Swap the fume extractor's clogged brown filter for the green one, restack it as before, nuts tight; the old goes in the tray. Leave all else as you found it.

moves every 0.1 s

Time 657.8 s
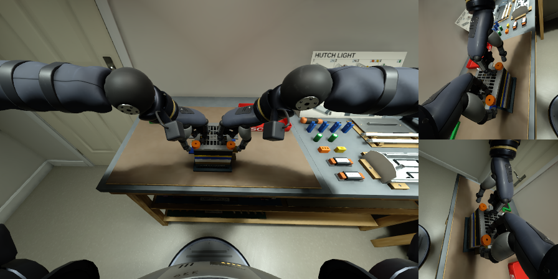C547 R519581318500600500419500558021t516521625i515572625m506543574r490540566l478540559e618529288 L493581319499600500418500443022t515479624i515428625m506457574r490459566l479461559e393527294 E500548

R499500500500541500500e480471505 L500500501500542499500e495540510
R499500500500542500500e470465508 L500500501500542500500e504551519
R499500501499546500500 L499501501500545500500
R499500501499550500500e451467517 L499501501500549500500
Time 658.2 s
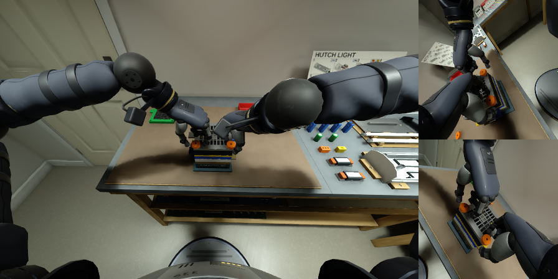C547 R519580318500600500471500596021t516521625i515572625m506543574r490540566l478540559e606516291 L493580319500600500400500505022t515479624i515428625m506457574r490459566l479461559e394544300 E500548

R500500500500552500500 L501500500500553500500
R500500499500554500500t500502500e441473514 L501500499500555500500i500501500
R499500499499555500500t499510500i500491500 L500500500500555500500t500492500i500509500
R499500500499555500500t500503500i500497500 L500500500501554500500t500489500i500511500
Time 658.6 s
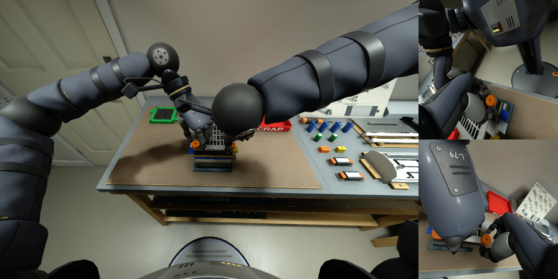C547 R519580318499600501549500587017t515524625i515570625m506543574r490540566l478540559e582505298 L492581319500600499435501576019t515477624i515430626m506457574r490459566l479461559e409551311 E500548

R499501499499541499500t500508498i501492498m500500499r500500498l501500499e464494506 L501500500501540500500t500495501i500503500
R500501499499518499500t500505500i500499500m500500501r500499500l501500500 L501500500500518501500t501497499i501504498r500500499
R500500499500504500500t500503500i500501500 Lt501493498i502510497m500500497r500500497l500499498
Rt500499500i500499500r500500501 Lt501488496i502513496l501500497
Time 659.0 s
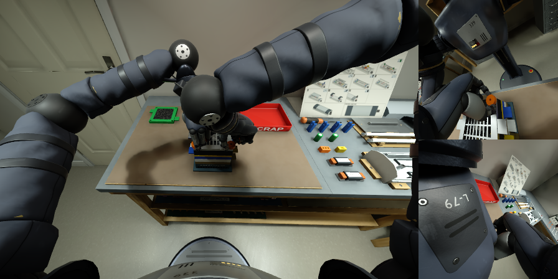C547 R519580318500600501577500564010t515530625i515567625m507543574r490540566l479539559e573503299 L493580319500600499466501594010t515471624i516436625m506457573r490459565l479461559e418552315 E500548

R500500499t500505498i500494498m500501498r500501498l500500499 Lm500500497r500500497l501499497
R500500500500485500500t501510497i501488497m500500497r500500497l500500497 L500500500501486500500t501487497i501512497m500500497r500500497l501499497
R500500500500463500500t501511497i502488497m500500497r500500497 L500500500501463500500m500500497r500500497e469498487
R500499499500450500500t501512497i502488497m500500497r500500497l501500498 L499499500500449500500m500500497r500500497l500500498
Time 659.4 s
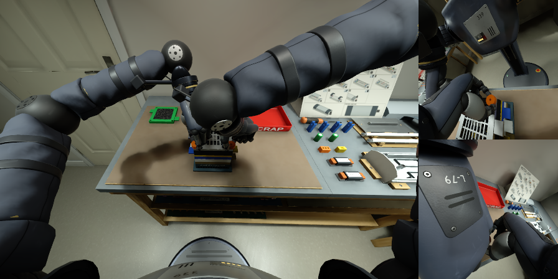C547 R519581318500600500558500582008t515531624i515565625m507543572r490540563l479540557e579504298 L493581319500600500443500582009t515471624i516436625m506457569r490459561l479460555e412551312 E500548

R500499499500446500500m500500497r500500497l501501498e554517489 L500500500500446500500m500500497r500500497l500500498e456492476
R500499500500446500500i502487497m500500497r500500497l500501498 L500500500500446500500
R500499500500447500500m500500497r500500497l500500498e557529484 L500500500500447500500t503488496m500500497r500499498l500499498
R500499500500450500500m500500497r500500497l500500498 L500500500500449499500e475477477
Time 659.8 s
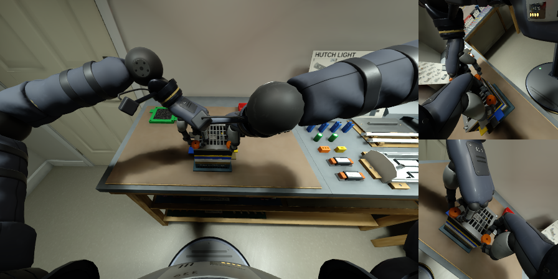C547 R519581318500600500481500598008t515531624i516565625m507543568r491540560l479540554e603514293 L493581319499600500401499515009t515471624i515437625m506457565r490459558l479460552e396546302 E500548

R499499500501453500500 L499500499500453499500
R499500500500456501500i501488496m500500497r499501498l500501498 L499500499500456499500t502487496m500499498r499499499l500499499e493474487
R500500500500458501500 L500500499500457500500
R499499500500458500500 L500500499500459500500
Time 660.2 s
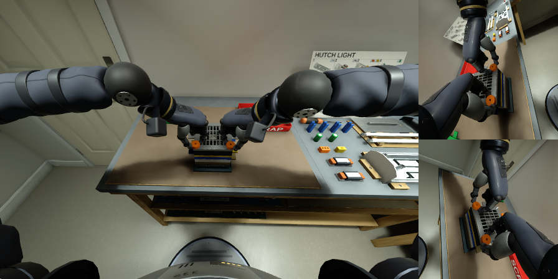C547 R519581318500600500423500564008t515530624i515564625m507544564r490541557l479541552e617526287 L492581319500600500414500449010t515471624i515437625m506456563r490458557l478458551e391535296 E500548

R499499500501458500500t501513496i502489497m500501499r500501499l500501499e506533508 L500500499500459500500e516474504
R499500500501458500500 L500500499500457500500
R500500500500456500500 L501500499500456501500e535470513
R499500500500452500500m500501499r500502499 L500500500499452501500
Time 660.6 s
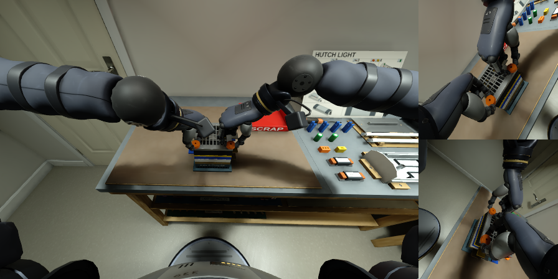C547 R519580318500600500400500506009t516530624i516564625m507544563r490541556l478542551e617538292 L492580319501600500460501408010t514471624i515437625m506456562r490458557l478458551e401524299 E500548

R499500499500447500500 L500500500499447501500e555470517
R499500499500445500500 L501500500500445501500
R499500499500444499500 L501500499500445501500e558479511
R499500499500444499500 L500500499499445501500e556475501
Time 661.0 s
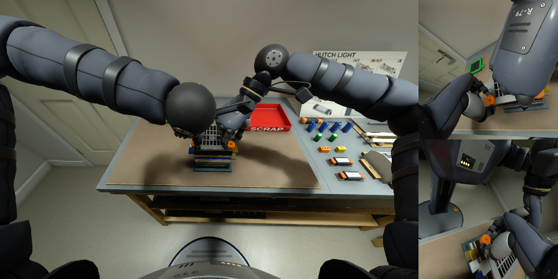C547 R519580318499600500426499432010t517530624i516564625m507545562r490543556l478542551e604545304 L492581319501600500539500408010t514471623i515437625m506456562r490458557l478458551e424513305 E500548

R499500499500446499500t499512497i501491498 L500500499499446501500t504489498i502510497r500499499e550476496
R499500499500463499500t499505499i500496499 L501499499500463501500t501495499i500504499
R499499499500484499500t500499500i500501500 L501499500499485501500t500501500i500499500r500501500e515495498
Rt499498500i500502500 Lt500502500i500499500r500501501
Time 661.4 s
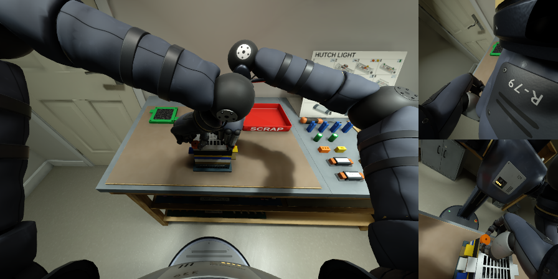C547 R519580318499600499471499404011t518529625i515565625m507545562r490543556l478542551e592546311 L492580319501600501580500441011t513472624i515436625m506456562r490458556l478458551e437506303 E500548

Rt499497500i500503500 Lt501503500i500497500
Rt499497500i500504500 Lt501504500i500496500
Rt499494500i500505500m500499504r500498504l501498502 Lt501505500i500494500m500501504r500500502l500501503
Rt499495500i500504500m500498507l500499503 Lm500502507r500501506
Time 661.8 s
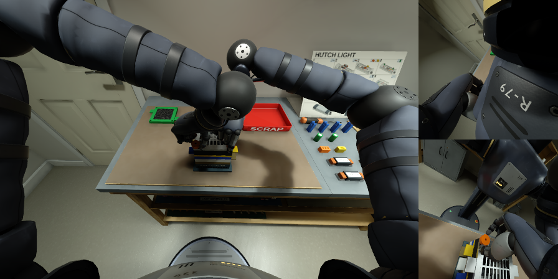C547 R519580318499600499472499404018t517524625i515569625m507545563r490542557l478542552e591546312 L493580319500600500581500441018t514476624i515431625m506456563r490458557l478459552e438506303 E500548

Rt499497500i500503500m500499508r500498507l501498505 Lm500502507l501502506
Rt499499500m499500506l500499504 Lm500500506r500500503
R500500500500502499500m499500505r500500504 L500500499500501500500m500499505r500500502l500500503
R500500500500519499500m500500502r500500502l500500502 L500500500500518500500t501501501r500500502l500500502
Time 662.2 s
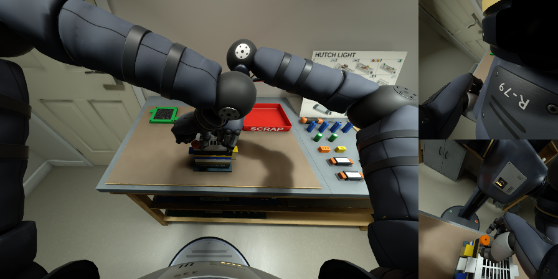C547 R519580318500600499471499404022t516521625i515572625m506544572r490540563l478540557e591546312 L493580319500600500580500440021t514478624i515428625m506457572r490459563l479460557e438506303 E500548

R500500500500540500500m500500502r500500502e533497483 L500500500500540500500r500500502
R501500499500552500500r500500502l500500502 L500500499500552500500r500500502
R501499499500555500500 L500499499500555500500l500500501e448512493
R500499499500555501500 L499500499500554500500
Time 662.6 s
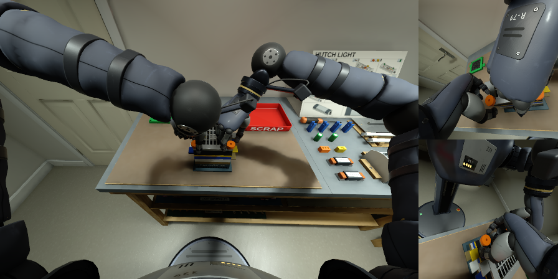C547 R519580318501600499416500446022t515521625i515572625m506543574r490540566l478540559e607544302 L493580319500600499522499402022t515479625i515428625m506457574r490459565l478461559e421510302 E500548

R500499500501554501500e533485469 L499500499500554499500
R500500500500550500500l501499501e524477472 L499500500500550499500
R500499499500545501500 L499499501501545499500
R500500499500542501500e508476483 L500500500500543499500e467524487
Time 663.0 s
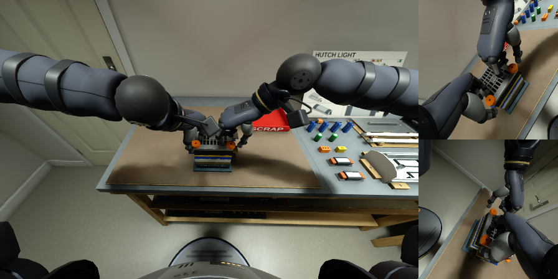C547 R519580318500600500402500519022t515521625i515572625m506543574r490540566l479539560e618536290 L493580319500600500449500414022t515479625i515428625m506457574r490459566l478461559e399521297 E500548

R500500500500541500500 L500500500500541500500
R500500500500541500500 L500500501500540500500
R499500500500542501500 L500500501499541500500e489531504
R499500500500543501500e478470506 L500500501500543500500e497544513
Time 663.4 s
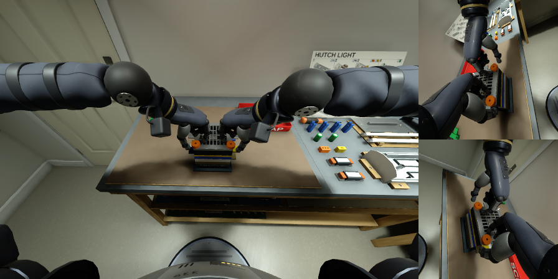C547 R519580318500600500431500572022t515521625i515572625m506543574r490540566l479539560e616525288 L493580319499600500408499460022t515479625i515428625m506457574r490459566l478461559e392532296 E500548

R499500500500544500500 L499500501500544499500e505550518
R499499500499548500500e457465514 L499501500500547500500
R499500500499551500500 L499501500500551500500
R500500500500553500500e442470516 L500500500500554500500
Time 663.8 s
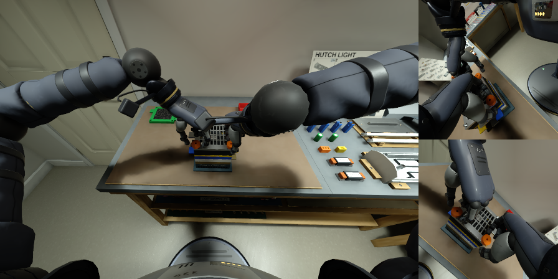C547 R519580318499600500495500600022t515521625i515572625m506543574r490540566l479539560e599511294 L492580319500600500404500529022t515479625i515428625m506457574r490459566l478461559e398548304 E500548

R500500500500555500500t500504500i500498500 L501500500500555500500t500495500i500503500
R500500500499555500500t500512500i500490500e443482510 L501500500500555500500t500488500i500511500
R500501499499553499500i500489500 L501500500500552500500t500495499i500504499
R500500499499534499500t500505500i500496500 L501499500501534500500t500498500i500502500
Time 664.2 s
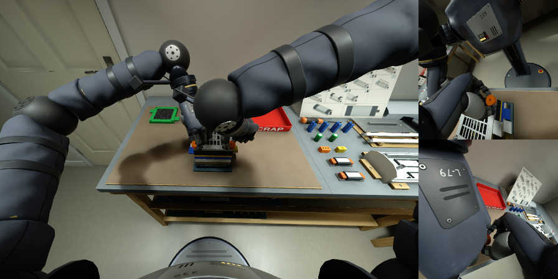C547 R519580318500600501569499572011t515529625i515566626m506543574r490540566l479539560e575503298 L493580319501600499456501590011t516472625i515434626m506457574r490459566l478461559e416552314 E500548

R500500499499513500500t500502499i500498499 Lt499497499i500504499
Rt501507498i501492498m500500498r500500498l500501498 L500500499501502501500t500491498i501510498m500500499r500500499l501500499
R500500499500500500500t501513496i501487496m500500497r500500497l500500497 L500500499t500488497i501512497m500500497r500500497l501500497
R499500499500497500500t501514496i502486496m500500497l501500497 L500500500500497501500t500493498i501507498m500500497
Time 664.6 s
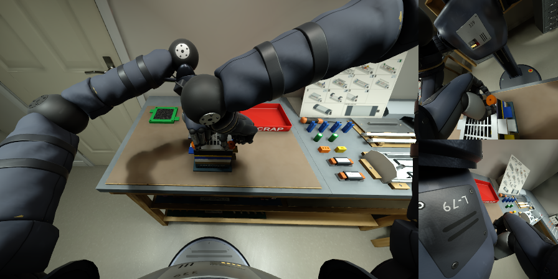C547 R519580318500600501577500563010t515530624i515566625m506544572r490540564l479539558e573503299 L493580319500600500467500594011t515472624i515435625m507457572r490459564l479460558e419552315 E500548

R500500499500479500500t501514496i502485496m500500497r500500497l501500497 L500500500500479500500i501506499m500500497r500500497l500500497
R500500499500458500500t501511497i502488497m500500497r500500497 L500500499501458500500m500500497r500500497e463497484
R500499499500447500500t500507498i501492498m500500497r500500497l500500498e549512491 L500500499500447500500t501493498i501507498m500500497l500500498
R500499499500445500500t500505499i501494499m500500497r500500497l500500498 L500500500500445500500t503491498i501508498m500500497r500500497l501499498
